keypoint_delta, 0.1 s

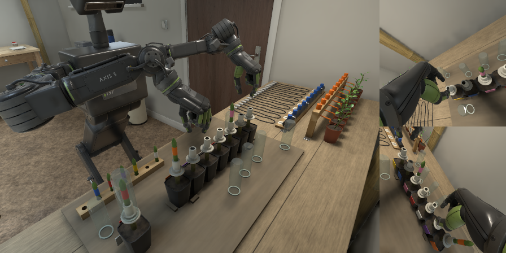R 11 315 515, 2 100 -1, 98 -3 -18, 15, tips 14 26 124, 16 67 125, 7 45 69, -10 41 60, -22 39 55. L 194 284 709, 1 100 -2, -85 2 53, 15, tips 15 -26 124, 15 -68 126, 7 -44 68, -10 -41 60, -21 -40 54. Base. Camera 520, -2 51 86, 100 3 0

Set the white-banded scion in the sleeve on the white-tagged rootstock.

R450504487502500500494501504t500500500i500500500m499500504r500499505l500501503 L455488481506500502495501502t500500500i500499500m499500504r500501504l500501504 B500500500
